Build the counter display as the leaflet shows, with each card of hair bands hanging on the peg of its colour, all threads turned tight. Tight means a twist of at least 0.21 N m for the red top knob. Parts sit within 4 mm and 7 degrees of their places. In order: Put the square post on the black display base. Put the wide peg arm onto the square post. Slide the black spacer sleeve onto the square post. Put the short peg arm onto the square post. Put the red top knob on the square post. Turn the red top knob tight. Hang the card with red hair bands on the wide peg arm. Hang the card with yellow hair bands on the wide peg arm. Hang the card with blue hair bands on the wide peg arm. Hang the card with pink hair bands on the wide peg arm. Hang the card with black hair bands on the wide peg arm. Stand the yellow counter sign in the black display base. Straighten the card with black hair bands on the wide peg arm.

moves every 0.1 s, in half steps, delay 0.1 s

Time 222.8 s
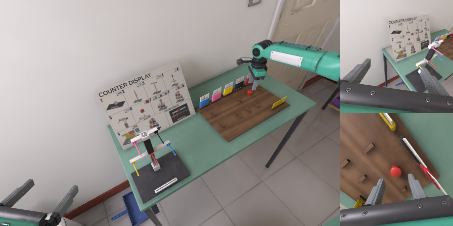C547 R598667442501600499502501600051e638593360 L414602294509540591599510486110e420658194

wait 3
R499498498
R497498497
hold
hold
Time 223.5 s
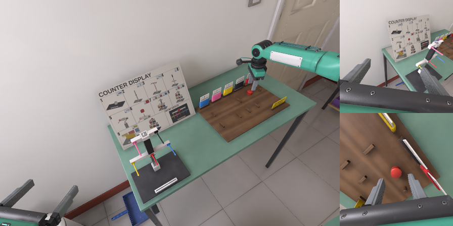C547 R597667442501600500502500600051e638593360 L414602294509540591599510486110e420658194

hold
R504514498500500500495
R504532500
R504544500
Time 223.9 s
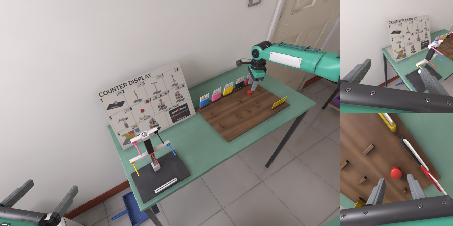C547 R598669442501600499502501600046e638594361 L414602294509540591599510486110e420658194

R503544501
R502540499e483520505
R502532499e483516505
R501518497e490510502
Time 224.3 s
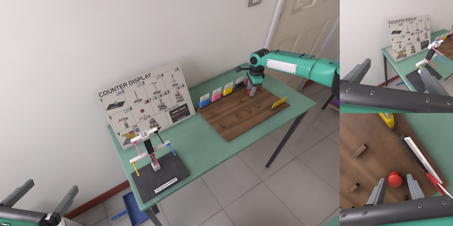C547 R598679443501600499502501600046e636599361 L414602294509540591599510486110e420658194

Re493506503
hold
R501500497500500500460
R502500499500500500460
